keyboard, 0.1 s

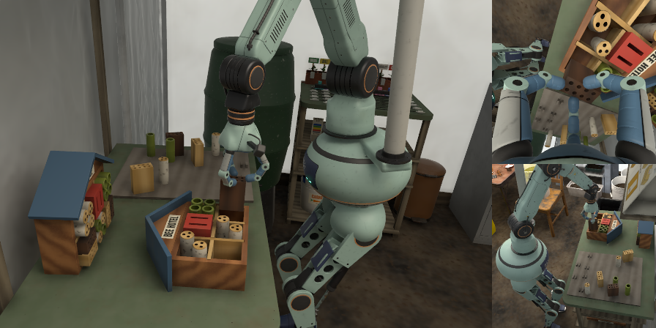R 11 425 808, 3 100 1, -100 3 4, 32, tips 0 -23 132, 21 11 132, -21 12 133. Base. Camera 581, 3 43 90, 100 -7 0

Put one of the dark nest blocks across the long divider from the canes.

> f3 x15 index -1 1 0
